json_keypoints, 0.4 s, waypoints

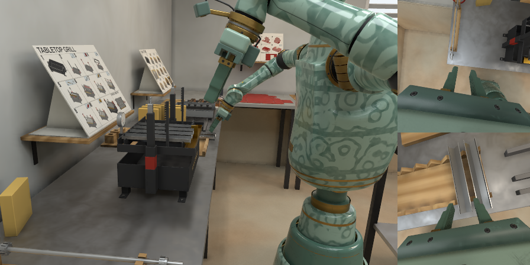R 443 -536 70, 51 -1 -86, -1 -100 1, 46. L 397 431 389, 39 2 -92, -10 -99 -7, 28. Base. Camera 365 1053 484, 9 -96 -27, -99 -10 3
{"right": {"points": [382.5, -535.4, 173.5, 443.5, -503.6, 69.9, 443.1, -569.1, 70.3]}, "left": {"points": [350.8, 428.5, 499.2, 394.7, 407.1, 386.9, 399.5, 455.2, 390.1]}, "base": [0.0, 0.0, 0.000]}

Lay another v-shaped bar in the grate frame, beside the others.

{"right": {"points": [417.6, -533.1, 145.8, 478.6, -501.2, 42.2, 478.2, -566.7, 42.6]}}
